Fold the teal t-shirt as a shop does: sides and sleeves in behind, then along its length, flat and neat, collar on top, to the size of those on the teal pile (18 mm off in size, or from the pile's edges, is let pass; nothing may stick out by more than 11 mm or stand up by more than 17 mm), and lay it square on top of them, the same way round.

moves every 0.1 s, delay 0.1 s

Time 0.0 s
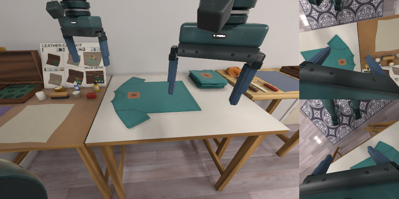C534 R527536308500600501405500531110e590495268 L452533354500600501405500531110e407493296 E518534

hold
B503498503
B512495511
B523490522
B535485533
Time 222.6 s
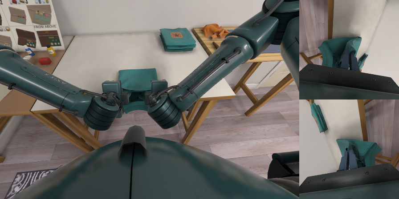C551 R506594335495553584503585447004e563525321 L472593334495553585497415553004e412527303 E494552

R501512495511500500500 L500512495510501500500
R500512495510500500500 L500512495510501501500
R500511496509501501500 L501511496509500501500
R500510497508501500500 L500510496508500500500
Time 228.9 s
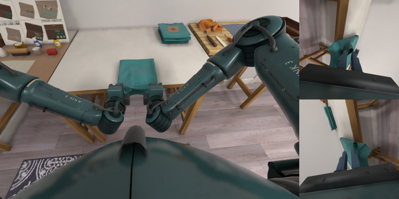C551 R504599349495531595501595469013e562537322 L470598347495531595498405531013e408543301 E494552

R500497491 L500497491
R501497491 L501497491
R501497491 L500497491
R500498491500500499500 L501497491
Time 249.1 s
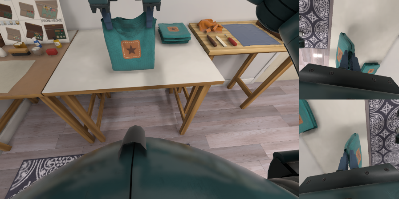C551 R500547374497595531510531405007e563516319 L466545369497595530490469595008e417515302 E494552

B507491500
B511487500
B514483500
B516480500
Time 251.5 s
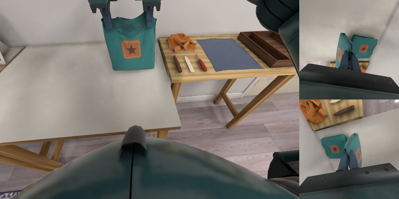C551 R500547374497595530510531405007e564516319 L466546369497595530490470595008e417515302 E494552

B509488500
B507492500
B504495500
hold
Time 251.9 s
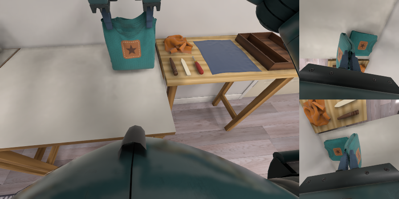C551 R500547374497595530510531405007e563516319 L466546369497595530490470595008e417515302 E494552

R500499499
hold
hold
hold
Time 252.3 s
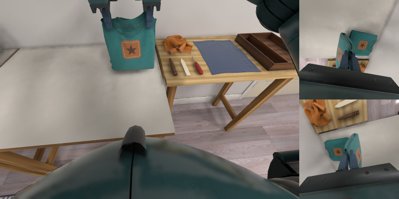C551 R500547374497595531510531405007e563516318 L466545369497595530490469595008e417515302 E494552

hold
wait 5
R500500499 L500500499
R501500497 L501500497 B502500501
R502500494 L502500495 B505500501
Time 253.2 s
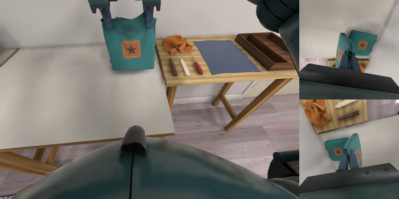C551 R500546373497595531510531405007e563516319 L466545369497595530490469595008e416515302 E494552

R502500493 L502500494 B508500502
R503501492 L502500493 B509500502
R503500491 L502500492500501500500 B509500502
R503500492499501500500 L503499493 B507500501
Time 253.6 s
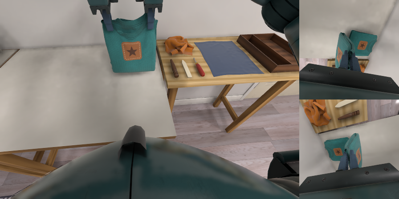C551 R501547370497595531510531405007e566516318 L467546366497595531491469595008e415515301 E494552

R501500495 L502500495 B505500501
R500500497 L501500497
hold
hold
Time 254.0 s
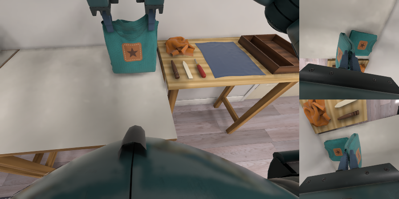C551 R501547368497595530509530405007e567516318 L467546364498595531491469595008e414515301 E494552

hold
hold
hold
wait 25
R501500500 L501500500 B500502499
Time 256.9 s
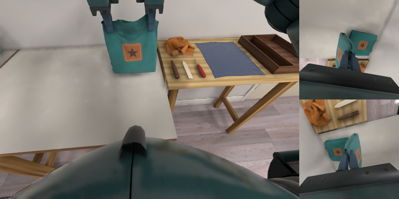C551 R501547368497595530509530405007e567516318 L467546364498595531491469595008e414515301 E494552

R503500500 L503500500 B500504498
R504500500500499500500 L504500500500499500500 B500506497
R504500501 L504500499 B500508497
R505500501 L505500499 B501509496
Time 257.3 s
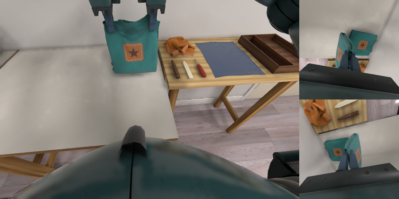C551 R503547368496595530510531405007e568516318 L469546364497595531490469595008e415515301 E494552

R505500500499499500500 L506500500500499500500 B501511495
R507500501 L507500500 B501512495
R508500501500499500500 L507499499500499500500 B500513495
R508499501500498500500 L508499499500499500500 B500514494
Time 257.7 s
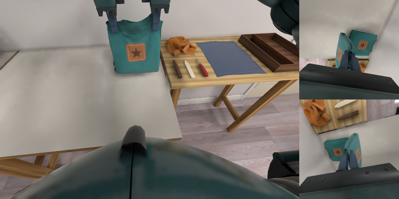C551 R506547369496595530511530405007e571517318 L472546364497595531489469595008e418515302 E494552

R509499501 L509500500500498500500 B500515493
R509500501500499500500 L509500500 B501516493
R509500501500499500500 L509500500500499500500 B501516493
R508500501500498500500 L509500500500499500500 B501516493
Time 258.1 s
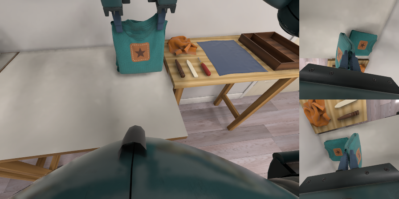C551 R510547369495595530513531406007e575518317 L476546364496595531487469594008e421514303 E494552

R508500501 L509500500500498500500 B501516493
R509500502499499500500 L509500500 B501516493
R509500502499499499500 L508500500500499500500 B500515493
R508500501500499499500 L509500499500499500500 B500514494
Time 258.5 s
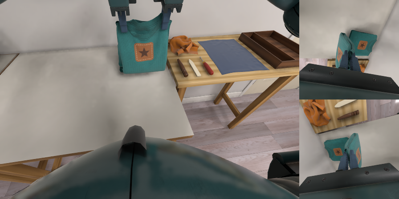C551 R513547370495595530515530406007e577518317 L480546364496595530485469594008e425514304 E494552

R508500501500499500500 L508499499500499500500 B501513494
R507500501 L507499500500499500500 B501512495
R506500501499499500500 L506500501500499500500 B500511495
R505500501500498500500 L506500500500499500500 B500510496
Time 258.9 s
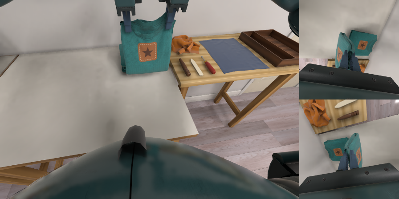C551 R516547370495595529516530406007e580519316 L483546364495595530484469594008e427514304 E494552

R504500501 L505500500 B500508496
R503501501 L503500501 B500506497
R503500500 L503500500 B500504498
B501503499
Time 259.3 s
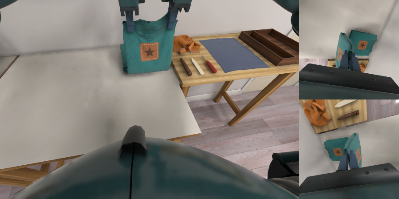C551 R518547371494595530517530406007e581519316 L484546364495595530483469594008e429514305 E494552

hold
R500500500 L500500499500499500500
R501500498 L501500498 B501502499
R502500497500499500500 L502500497 B503504498
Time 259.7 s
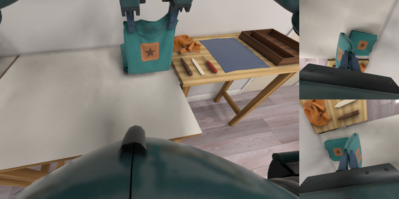C551 R518547371494595530517531406007e581519316 L485546364494595530482469593008e429514305 E494552

R502500497 L502500497 B504505497
R503500497499499500500 L502500496 B505505497
R504500495 L504500494500499500500 B506506496
R504500494 L504500493 B507508496
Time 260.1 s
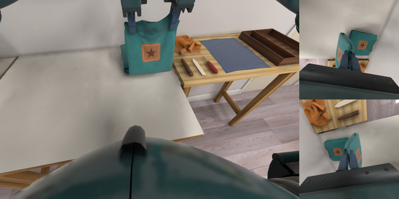C551 R519547369493595530518530406007e583520315 L486546362494595531482469593008e429514305 E494552

R504500494500499500500 L504500493499499500500 B507509495
R504500493 L504499492e500495498 B508509495
R506500493499499500500 L506500491500499500500 B509510494
R506500492499498500500 L506500491500498500500 B510511494
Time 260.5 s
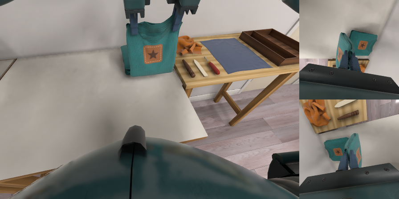C551 R522547366493595530520530407007e586520314 L488545358494595530481469593008e429512304 E494552

R505500492 L506501491 B510511493
R506500492500499499500e509497495 L507500490500499500500 B510511493
R507500491500499499500 L507500490500498500500 B510512493
R507499491500498500500 L507499490 B511513493
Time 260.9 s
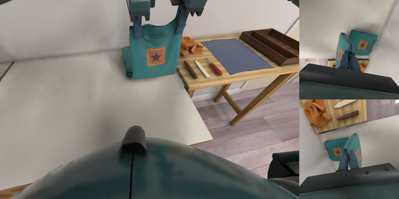C551 R524547363493595530522531407007e590520312 L491546354493595530478469593008e430512304 E494552

R506500492499498500500 L507499490500499500500 B511513493
R507501492 L507500490500499500500 B511512493
R507500491499499500500 L507500490500498500500 B511512493
R507500492500498500500 L507500490 B511512493
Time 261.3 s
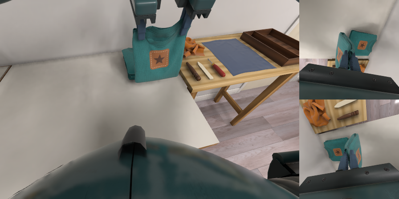C551 R527547359492595529524530408007e594520310 L494546350492595530476469592008e431511304 E494552

R506500493 L507500491499499500500 B510511494
R506500492500499500500 L506500491 B509510494
R506500493499499500500 L506500492500499500500 B509510494
R505500493499499500500 L506500492 B509510494
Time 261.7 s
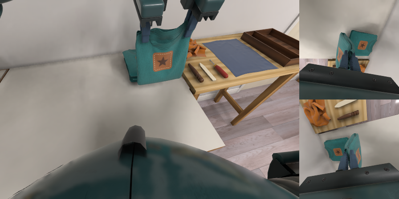C551 R530547356491595529525531408007e597521309 L497546346492595529475469592008e433511304 E494552

R505500494 L505500493500499500500 B508509495
R505500495500499500500 L505500494 B507508496
R504500496 L505500495500499500500 B506507496
R503500496500499500500 L504500496 B505506496
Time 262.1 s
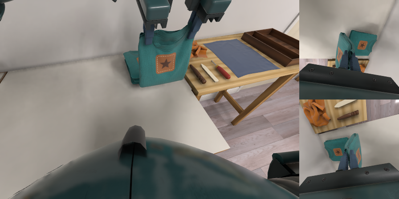C551 R532547354491595529526530408007e600522307 L499546343491595530474469591008e434510304 E494552

R502500497 L502500496 B504504497
R502500497 L502499497 B503503498
R502500498499499499500 L501499498500499500500
L501500499 B501501500
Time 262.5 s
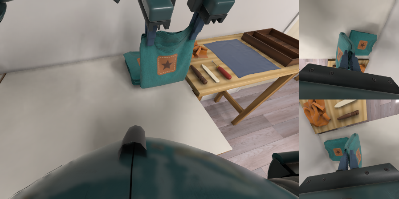C551 R533547352491595529528530409007e601522306 L500546342491595530473469591008e435510304 E494552

R500499500500500500500
hold
R500500500
hold
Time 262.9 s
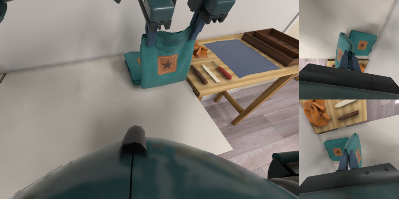C551 R533547352491595529528530409007e601522306 L500546342491595530473469591008e435510304 E494552

hold
hold
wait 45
R496500502 L496500502499500500500
R491500505499500499500 L491500504
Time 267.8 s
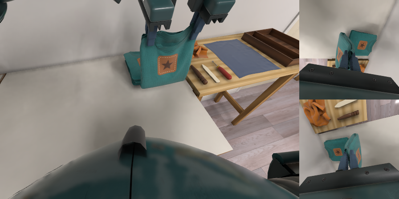C551 R533547353491595529528530409007e601522307 L500546342491595530473469591008e435510304 E494552

R488501507 L488500505498499499500
R488501507498500499500 L488501506
R489501508 L489501508498500499500
R489501509498500500500 L488501510
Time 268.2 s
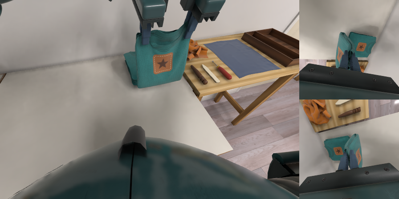C551 R528547355492596527528528408007e595521310 L495546345492596527472471592008e431512304 E494552

R489501511 L489501511499500500500
R489502512499499500500 L490502513499500500500
R491502514499499500500 L491503515499500500500
R492502516 L491503516499500500500
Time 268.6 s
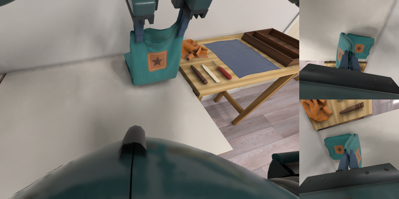C551 R523548360492596525529526408007e589521313 L490547350492596525472473592008e429513305 E494552

R492502518 L492502517
R493502518 L494502518
R494502518 L495503518
R495503519 L495503518
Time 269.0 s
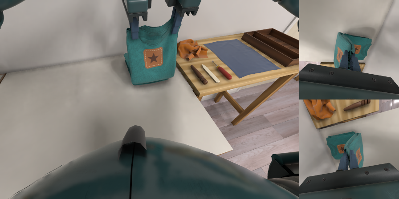C551 R520549368492597525529526408007e583521316 L487548357492597525472474592008e430515305 E494552

R495504519 L495504518
R495506518 L495506518
R494507518 L495508518
R494508517 L494509518
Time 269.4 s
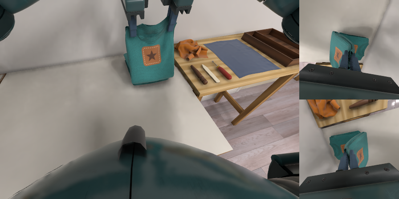C551 R518551375492597525529526408007e578522317 L485550364492597524472474592008e432516306 E494552

R495510517e487500503 L495510517
R495511516 L495511516e505503501
R495511515 L495512516
R495512515 L495511515501500500500
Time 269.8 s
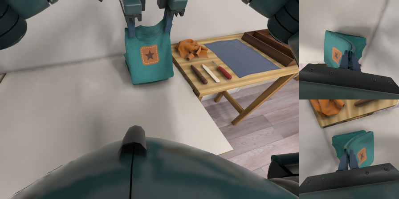C551 R515555383492597525529526408007e571523319 L482555373492597525472474592008e436519307 E494552

R495513515501500501500 L496513514502500500500
R496513514 L496512513
R496512513502500500500 L496512512501500501500
R496512512502500500500 L496512512502500501500
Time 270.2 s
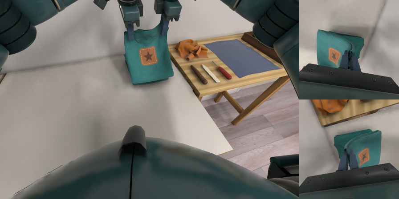C551 R513561390492596526528527408007e566526320 L481560379492596526472473592008e438522308 E494552

R496512512502500501500 L497513512
R497512511 L497513511502500500500
R497512510502500501500 L497512511503500501500
R496511510 L496511510
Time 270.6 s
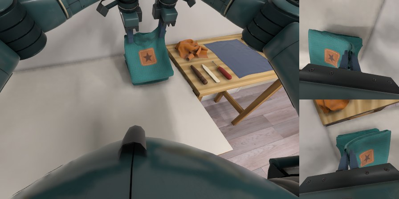C551 R512567395491595529528530409007e563529321 L479566384491595529472470591008e439525309 E494552

R497510510502500500500 L498510509502500500500
R498510509502500500500 L498510509502500500500
R498510508502500501500 L498509508502500501500
R498508507 L498508506
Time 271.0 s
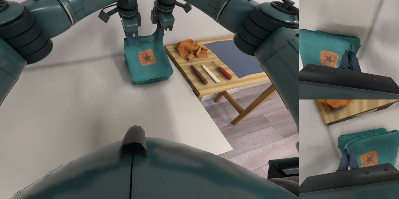C551 R511571399490594532528533410007e560531322 L478570388490594532472467590008e441528309 E494552

R498504504 L499505504501500500500
hold
hold
hold
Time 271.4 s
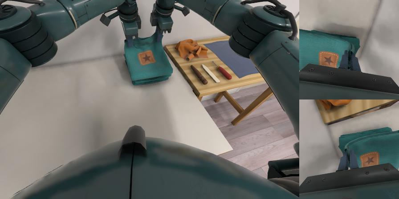C551 R510573400490594532528534410007e559532322 L478572390490594533472466590008e442529309 E494552

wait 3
R500501502 L499500502
R499502504501500500500 L498501504
R498502505 L499502505
R499502506 L499503506
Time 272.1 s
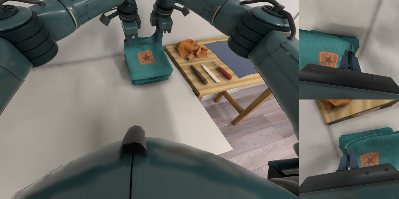C551 R510573401490594533528535410007e557532322 L477572391490594533472466590008e443529309 E494552

R498503507 L499503507501500500500
R497503508 L498503508
R497502508501500500500 L497503507501500501500
R498502507 L498502506
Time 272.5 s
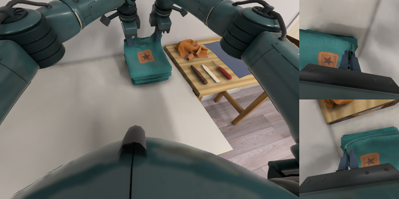C551 R509575404490594533528535410007e551532321 L476573394490594534472465589008e447530309 E494552

R499502506 L499502506
R499502504 L499502505
R499501502
hold
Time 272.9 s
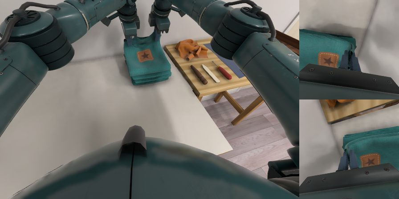C551 R508575407490594534528535411007e547532321 L475574396489593534472464589008e450530309 E494552

hold
hold
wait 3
R500500500500500501519 L500500500500500500518
hold
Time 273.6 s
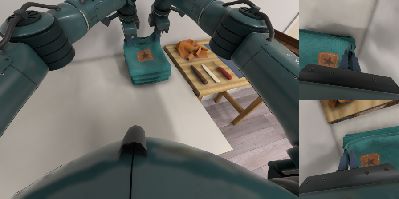C551 R508575407490593534528535411009e547532321 L476574396489593534472464589008e450530309 E494552

hold
hold
R500500500500500500508 L500500500500500500507
R499499501501500500500 L500499501501500500500
